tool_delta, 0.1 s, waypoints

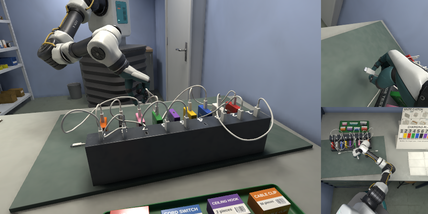R -83 244 636, 4 100 -7, 86 0 51, 3, tips 16 36 123, 16 62 124, 7 45 62, -10 43 56, -22 42 51. Base. Camera 347, -1 39 92, 100 2 0

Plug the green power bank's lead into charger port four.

R520512487500501508497t501509497i501490497m500500500r500499500l501499501 B500500500
